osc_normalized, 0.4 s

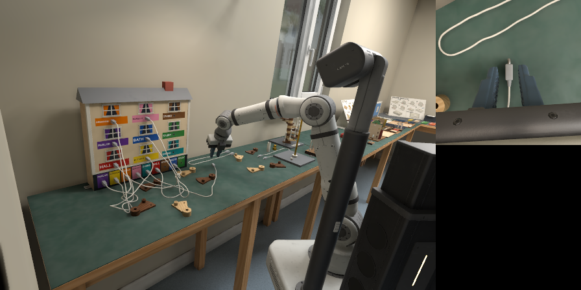R 502 414 826, 44 12 -89, 25 -97 0, 24. Base. Camera -578 539 1246, 94 -12 -32, -10 -99 9

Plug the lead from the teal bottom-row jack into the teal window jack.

[-0.003, 0.003, -0.104, 0.044, -0.179, -0.053, 0.57, 0.000, 0.000, 0.000]
